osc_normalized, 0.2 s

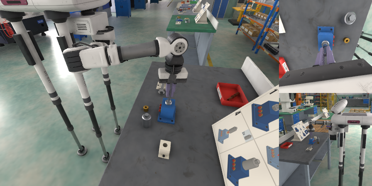R 650 -259 129, 0 0 -100, -98 -22 0, 9. Base. Camera 636 -769 520, -19 77 -61, 97 22 -3

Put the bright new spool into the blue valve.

[0.000, 0.000, -0.109, 0.000, 0.000, 0.000, 1.00, 0.000, 0.000, 0.000]
